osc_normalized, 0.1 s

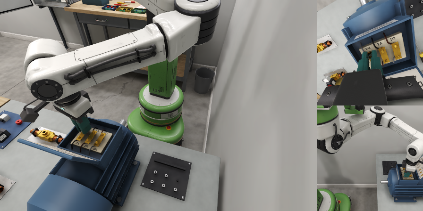R 738 75 259, 0 0 -100, 12 99 0, 9. Base. Camera 928 402 664, -64 -27 -71, -39 92 0

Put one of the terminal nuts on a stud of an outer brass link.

[0.000, 0.000, 0.000, 0.000, 0.000, -0.005, 0.59, 0.000, 0.000, 0.000]
